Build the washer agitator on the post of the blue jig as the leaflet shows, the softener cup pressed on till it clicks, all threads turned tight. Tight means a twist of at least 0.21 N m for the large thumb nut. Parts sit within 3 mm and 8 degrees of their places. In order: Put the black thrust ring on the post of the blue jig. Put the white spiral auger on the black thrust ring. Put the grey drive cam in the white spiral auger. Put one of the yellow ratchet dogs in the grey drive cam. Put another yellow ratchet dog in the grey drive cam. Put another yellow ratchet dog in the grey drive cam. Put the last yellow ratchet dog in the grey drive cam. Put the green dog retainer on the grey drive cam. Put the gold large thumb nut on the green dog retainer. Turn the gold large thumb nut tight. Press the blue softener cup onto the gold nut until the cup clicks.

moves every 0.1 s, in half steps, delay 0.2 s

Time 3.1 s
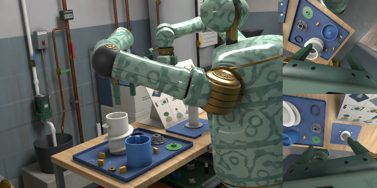C515 R523597636500600500543500590110e589536665 L479593570500600500458500409110e474544498

hold
R501492498 L503492499e505484499
R503476499e501502505 L503478499e516452496
R504460498e502502508 L504460498e525430496
R504454498e501492505 L504452498e525432496
R501456498e502482501 L501454498e522440499
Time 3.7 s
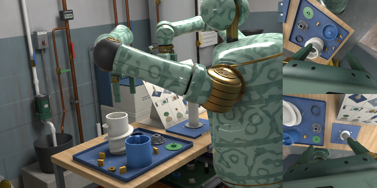C515 R523593636500600500543500590110e589536665 L479590569500600500458500409110e475539498

R500466500e500480500 L500466500e514454499
R500466500e500478500 L500464500e514454499
R500470500e500478500 L500468500e513456501
R498484499e497490501 L500482500e508470502
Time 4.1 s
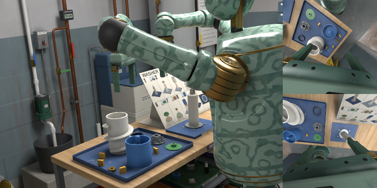C515 R524584636500600500543500590110e589532666 L479580569500600500458500409110e480526498

Re496502502 Le503488502
L497502501
hold
hold
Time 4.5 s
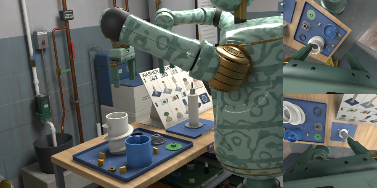C515 R523581636500600500543500590110e589530666 L479577570500600500458500409110e482519498

hold
B499497498
B498491493
B497482487
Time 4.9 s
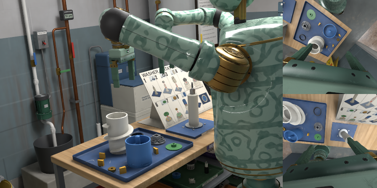C515 R523581636500600500543500590110e589530666 L479577570500600500458500409110e482519498

B495473481
B493466476
B492460472
B491456469
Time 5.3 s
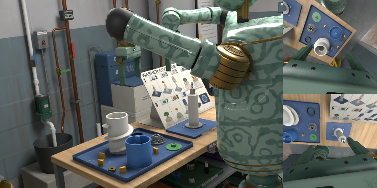C515 R534581646500600500547500588110e598530672 L486577582500600500454500411110e486519508

B490455468
B491455468
B491457470
B492462473
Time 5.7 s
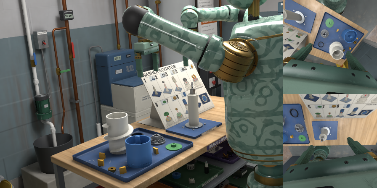C515 R557581667500600500556500583110e623530686 L504577608500600500446500416110e496519533

B494468477
B495475482
B497484489
hold
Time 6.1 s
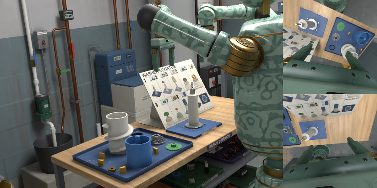C515 R578581682500600500562500579110e646530696 L520577627500600499439500420110e507519554

hold
R497498497
hold
hold
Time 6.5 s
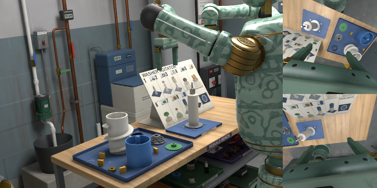C515 R581581684500600500563500578110e652530698 L522577630500600500438500421110e510519560

hold
hold
E502500
E518496
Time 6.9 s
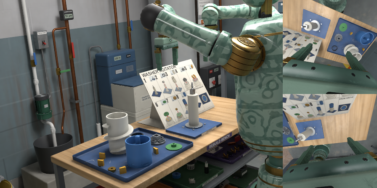C515 R581581684500600500563500578110e652530698 L523577630500600500438500421110e510519559

E547489
E581481
E608475
E621473
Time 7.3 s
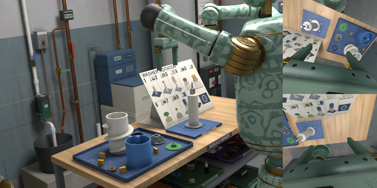C515 R581581684500600500563500578110e652530698 L523577630500600500438500421110e510519559

E616474
E594479
E559486
hold
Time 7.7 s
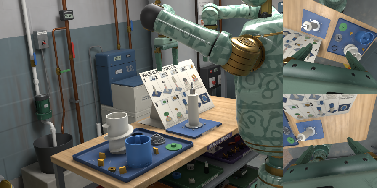C515 R581581684500600500563500578110e652530698 L523577630500600500438500421110e510519559

hold
hold
hold
hold
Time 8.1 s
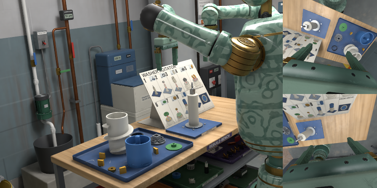C515 R581581684500600500563500578110e652530698 L523577630500600500438500421110e510519559

hold
R517500518 L489504501500510504500
R532500537 L476510502499522507500
R542498550 L474518503497528511500
R542498550 L476526502496532514496
R534498540 L476530502496536514500
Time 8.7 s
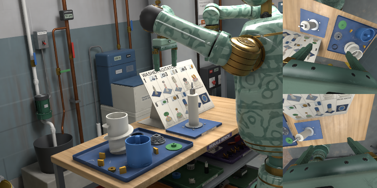C515 R585581688500600500563500578110e656531698 L520579630498600499432498426110e509521560

R525498528e524480489 L476530502496536514496
R512500514e512472489 L476530502496534514500
L476530502494534515496
L476530502493534513500
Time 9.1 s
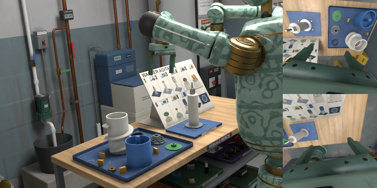C515 R592581697500600500563501578110e664531697 L515585631487599498416488447102e507526561

L478530501492534514495
R502498499 L478530501492534514500
L479530503491534512496
L480530502489534513500
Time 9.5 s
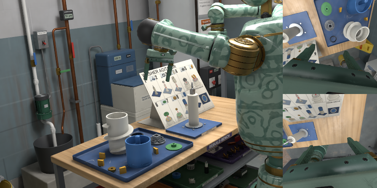C515 R592581698500600500563500578110e664529697 L509592631477597497407477471093e506532563

L478530501487532514496
L478530501487532514500
L480532502487534514496
L480532502486532512500
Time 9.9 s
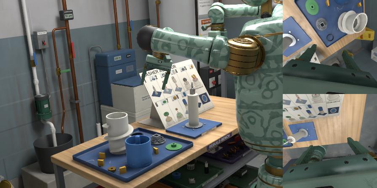C515 R592581698500600500563500578110e664529697 L504599632467594496406467498085e505538564

L480530502486530512495
L479530503484532513500
L478530501484532513496
L479530500484530512500
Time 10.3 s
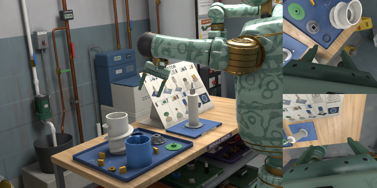C515 R592581698500600500563500578110e664529697 L500606632458590495412460525076e505544566

L482530501482530512500
L480530502480530513500
L480530502480530513500
L480530502480528513500
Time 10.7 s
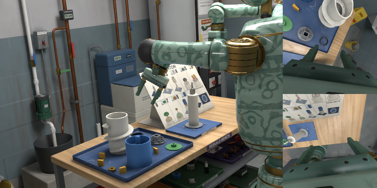C515 R592581698500600500563500578110e664529697 L495613632448585494425458551072e505550568

L482532501479528512497
L482530501479528512497
L482530501479528512500
L482530501477526513500
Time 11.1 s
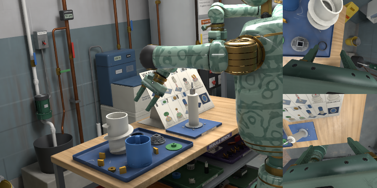C515 R592581698500600500563500578110e664529697 L490620633439579493443462573069e506555570

L482530501477524513500
L483532503475526512500
L485532502475526512500
L484530500475524512500
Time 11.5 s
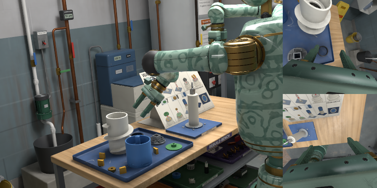C515 R592581698500600500563500578110e664529697 L486627633431572493462473588069e508561572

L485530502475522512500
L489530501474522510500
L493526499478520510500
L497516499488510507500
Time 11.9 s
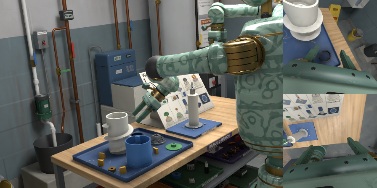C515 R592581698500600500563500578110e664529697 L482634634424565492481490598069e511566575

hold
hold
L500498500
hold
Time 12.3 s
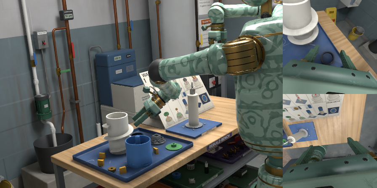C515 R592581698500600500563500578110e664529697 L481638634421560492490500599069e513569576

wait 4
L502498499
R502498499
hold
hold
L503530501500502500500
L505558504
L504564503
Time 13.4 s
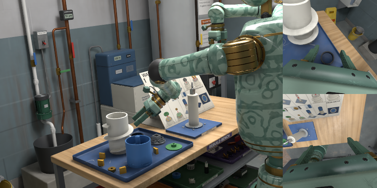C515 R593581698500600500563500578110e664529697 L481638634421560492489500599069e513569576

L503556501
L502538499
L502520499
L502510499
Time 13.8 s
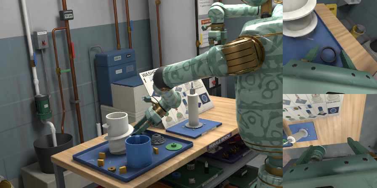C515 R593581698500600500563500578110e664529697 L482650634421560492490500600069e518578579

L502506499
hold
hold
L499498498500500500460
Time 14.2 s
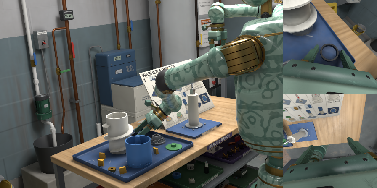C515 R593581698500600500563500578110e664529697 L482654634421560493490500600069e519580579

L499498498500500500460
L502500499500500500460
L502500499500500500490
L500500500500500500490
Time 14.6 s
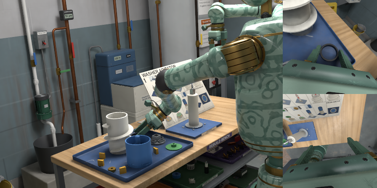C515 R593581698500600500563500578110e664529697 L482654634421560493491500600058e519580579

L500500500500500500490
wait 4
L501484497
L502466499499502498500
L503448501498510492500e470454487
L506438503496518489500
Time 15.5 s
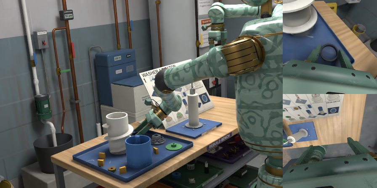C515 R593581698500600500563500578110e664529697 L482652634421561493491500600058e518579579

L512432505494526485500
L517432506493530483500
L521430509493534483500
L527432508496534484500
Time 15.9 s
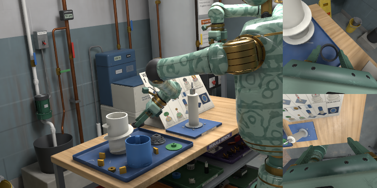C515 R593581698500600500563500578110e664529697 L484638635427568503507503600058e511568573

L533434509497534486500
L537436509498536488500
L543438511499536489500
L548440512500536491500
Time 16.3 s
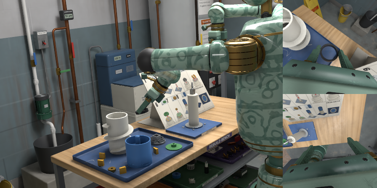C515 R593581698500600500563500578110e664529697 L491624637437576518532504594058e504557565

L552444512501536493500e491462475
L557448512503536494500
L560452512504538495500
L561458511505538497500
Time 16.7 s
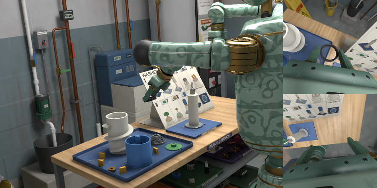C515 R593581698500600500563500578110e665529697 L501611640450579534557501582058e501549559

L567460513506536499500
L570464514507536501500
L571470513509536500500
L571474513510536501500
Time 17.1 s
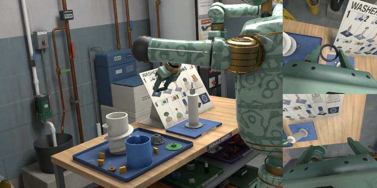C515 R592581698500600500563500578110e664529697 L516602643463578550578497563058e500545555

L574476514512534505500
L577480514515534506500
L577484514515534506500
L576486513516534507500
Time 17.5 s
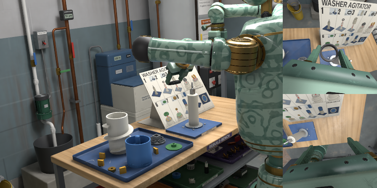C515 R592581698500600500563500578110e664529697 L532597647476573564592496540058e500545556

L570490511516530507500
L563492511515526506500
L545494507510518506500
L525496504506510503500
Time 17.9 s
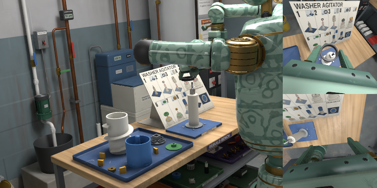C515 R593581698500600500563500578110e664529697 L547594650489564576599498516058e501548559

L512500500
L506500499503502501500
hold
hold
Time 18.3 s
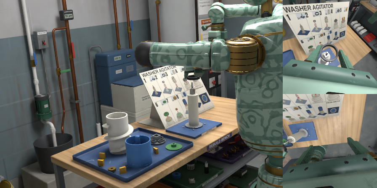C515 R593581698500600500563500578110e664529697 L552594651493561579600500509058e502550561

hold
L494532506
L489564509
L492574507503500501500
L497568502
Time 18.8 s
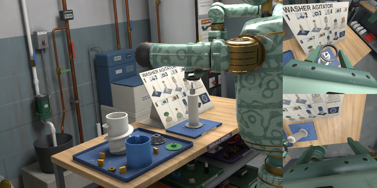C515 R593581698500600500563500578110e664529697 L552596651493561579600500509058e502552561

L500560500
L502558499
L499574498
L500594500
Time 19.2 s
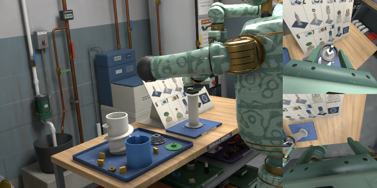C515 R593581698500600500563500578110e665529697 L551612652493560580600500509058e503565561

L500602500
L500602500
L500590500
L500574500
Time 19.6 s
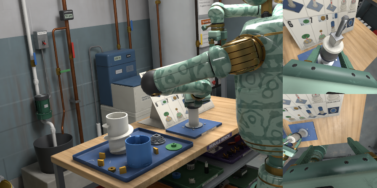C515 R593581698500600500563500578110e664529697 L551631652493560580600500509058e506578560

L500554500
L500532500
L500514500
L500504500500500500516
